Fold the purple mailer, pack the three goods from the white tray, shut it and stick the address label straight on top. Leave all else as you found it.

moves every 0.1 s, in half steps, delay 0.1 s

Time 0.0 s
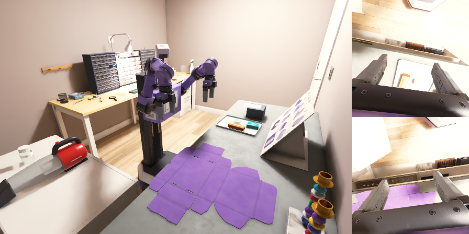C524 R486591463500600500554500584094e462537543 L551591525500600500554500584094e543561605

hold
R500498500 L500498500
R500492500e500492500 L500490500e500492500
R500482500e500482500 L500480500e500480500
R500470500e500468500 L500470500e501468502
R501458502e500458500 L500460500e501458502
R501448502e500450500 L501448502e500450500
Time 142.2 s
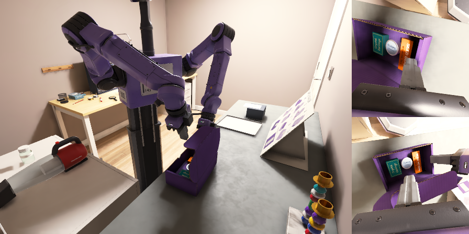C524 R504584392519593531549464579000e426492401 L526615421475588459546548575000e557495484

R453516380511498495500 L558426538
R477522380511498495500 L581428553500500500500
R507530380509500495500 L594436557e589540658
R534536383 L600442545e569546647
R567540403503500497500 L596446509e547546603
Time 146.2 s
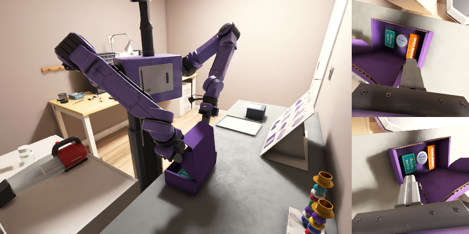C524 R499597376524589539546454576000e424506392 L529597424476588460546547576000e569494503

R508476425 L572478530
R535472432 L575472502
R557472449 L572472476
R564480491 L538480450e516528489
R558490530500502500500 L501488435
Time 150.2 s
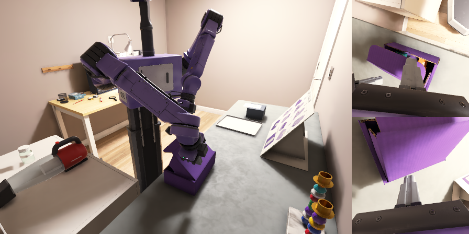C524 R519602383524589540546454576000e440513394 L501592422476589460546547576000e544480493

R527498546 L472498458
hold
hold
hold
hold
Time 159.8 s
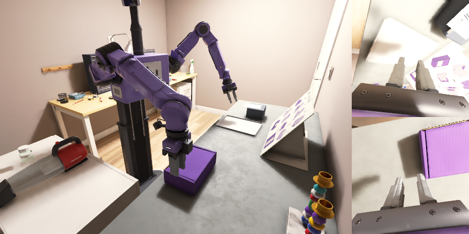C524 R499599365500600500553500585030e441513417 L601601540523579444592463486026e543487570

L602480592497534468500e536552542
L600482593497534468504e541562535
L602480590497536466500e538570541
L596482586499534467500e535574546
L569486562499524475500
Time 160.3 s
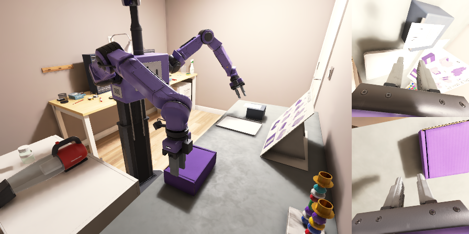C524 R499599365500600500553500585030e441512417 L621598559525573436575444466030e551498577

L539492535
L512496513
hold
hold
hold
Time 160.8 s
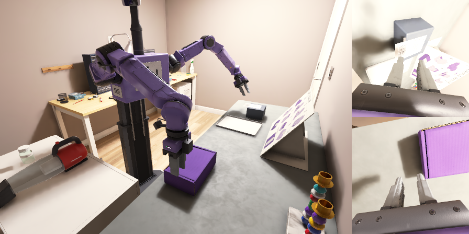C524 R499599365500600500553500585030e441512417 L630596567526570433565436458030e554505582

hold
L492514500491500488500e497506518
L482528501483502476500e495516535
L473540501476502465500e493528550
L469544502475502461500e494538555
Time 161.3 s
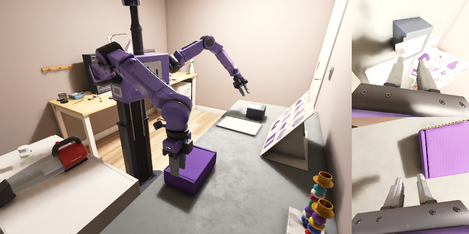C524 R499599365499600500553500585030e441512417 L629597567529566431561431461030e554505584

L471546500474500459500e492548562
L472548497475500461500e494560562
L477548492475500461500e497572557
L483546484475502461500e494582555
L497540474474502459500e493594552
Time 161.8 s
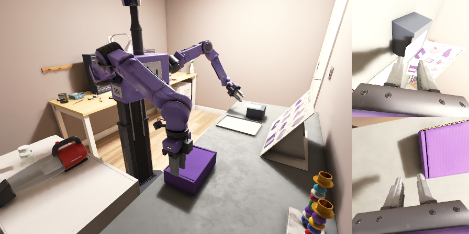C524 R499599365500600500553500585030e441513417 L624607566543543421539412474030e553515595

L509534466475502461500e487602551
L522522461482500472500e488586539
L528512457e490562525
L522502467
hold
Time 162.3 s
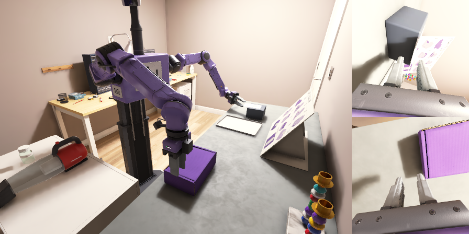C524 R499598365499600500553500585030e441512417 L625613560549519415518402488030e551533605

L504498493
hold
L500500500
L500500500500500500470
hold
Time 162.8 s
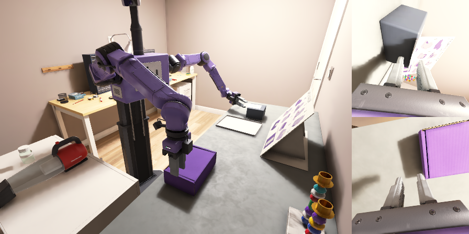C524 R499599365500600500553500585030e441513417 L627613557550519415517402488030e551534605

hold
hold
hold
hold
hold
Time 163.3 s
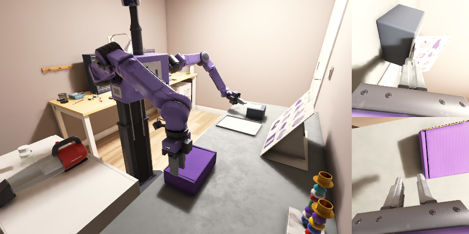C524 R499599365500600500553500585030e441513417 L627612557550517415516402489000e550535605

hold
R502498501 L498498499
R502496501 L498484499
L498458499
R498498501 L494432493
L476422467
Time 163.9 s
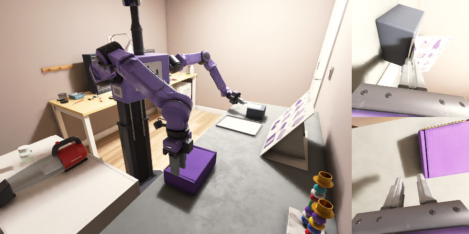C524 R499598365499600500553501585030e441512417 L627610557550519415517402489000e552531603

L456428439e507400442
L443436414e503406441
L438444403e501410429
L437448397e493420438
L432450396e492426432
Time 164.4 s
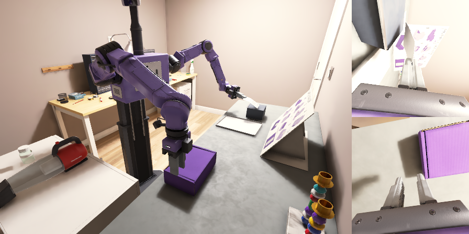C524 R499598365499600500553500585030e441512417 L620596545550519416517402488000e553511592

L430452397e488432433
L430456397
L430462395
L429466393
L427470393
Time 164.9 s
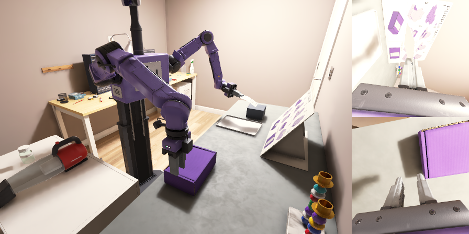C524 R499598365500600500553500585030e441512417 L606587525550519416517402488000e550497580

L427472393
L425474394
L425478392
L425478392498500499500e502494468
L425480392e507500465
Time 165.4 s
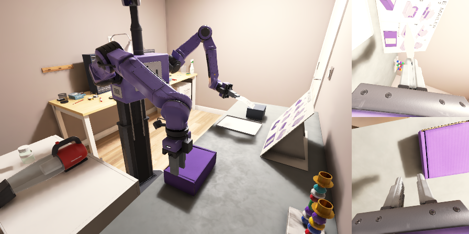C524 R499598365499600500553500585030e441512417 L591581503550519416517402488000e548492573

L425478394497500497500e507502457
L425478394e507502442
L425480394499500496500e504502431
L423482393e501502421
L421488393499500496500e500508409
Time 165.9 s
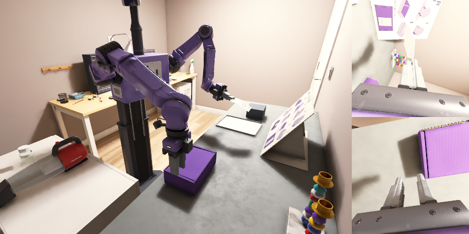C524 R499598365499600500553501585030e441512417 L576577481551517416515402490000e549491563

L418494396e496510402
L416502399497500497500e491518392
L415508401e484522388
L411516402498500499500e478530384
L410524405498500499500e472536383
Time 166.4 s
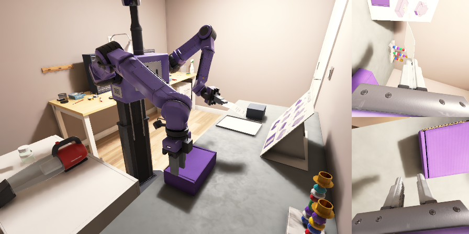C524 R499598365499600500553500585030e441512417 L560576460552515416513401491000e548494543

L407532409497500497500e466544383
L407536411e461550388
L406538414e454554394
L406540416499500498500e450558402
L406542416499500498500e446562409
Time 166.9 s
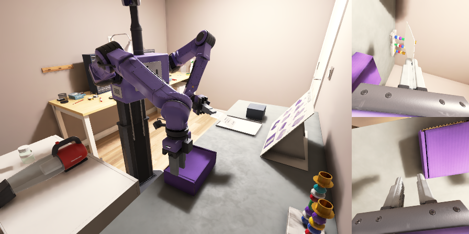C524 R499598365500600500553500585030e441512417 L542582441552512416511401493000e541502520

L408542415497500497500e444566416
L408540415e440566423
L406542416497500497500e439574430
L406542416e444578441
L406542416499500498500e440580446
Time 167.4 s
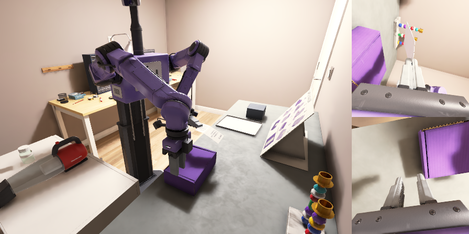C524 R499598365500600500553500585030e441512417 L523590424553510416509401494000e529516502

L408540415499500498500e437582453
L414538420499500498500
L437526443499500498500
hold
L489504491
